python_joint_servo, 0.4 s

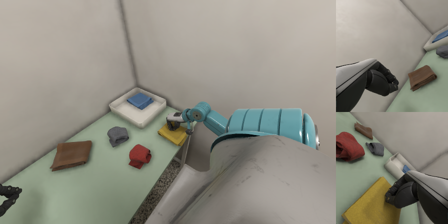R joints -23 31 28 126 45 -61 -7, 358 -407 841, 11 1 -99, 99 8 11, 0, tips 15 41 124, 22 50 126, 4 49 125. L joints 24 38 -31 127 13 -53 31, 513 139 964, 48 -20 -85, -78 33 -52, 0, tips 14 -41 124, 22 -50 125, 4 -50 125. Torso joints 309. Base. Head -52 44. Camera 118 -65 1369, 44 -57 -69, -79 -62 0
right.servo_j([-0.405, 0.538, 0.488, 2.194, 0.791, -1.057, -0.120])
right.gripper.move(0.000)
right.move_thumb(0.015, 0.041, 0.124)
right.move_index(0.022, 0.050, 0.126)
right.move_middle(0.004, 0.049, 0.125)
left.servo_j([0.413, 0.658, -0.542, 2.225, 0.232, -0.924, 0.545])
left.gripper.move(0.000)
left.move_thumb(0.014, -0.041, 0.124)
left.move_index(0.022, -0.050, 0.125)
left.move_middle(0.004, -0.050, 0.125)
torso.move(0.309)
base.move(0.000, 0.000, 0.000)
head.move(-0.907, 0.767)

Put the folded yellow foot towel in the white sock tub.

right.servo_j([-0.408, 0.536, 0.483, 2.188, 0.788, -1.053, -0.124])
right.move_thumb(0.015, 0.043, 0.123)
right.move_index(0.021, 0.048, 0.125)
left.move_thumb(0.016, -0.044, 0.123)
left.move_index(0.021, -0.048, 0.124)
left.move_middle(0.004, -0.049, 0.125)
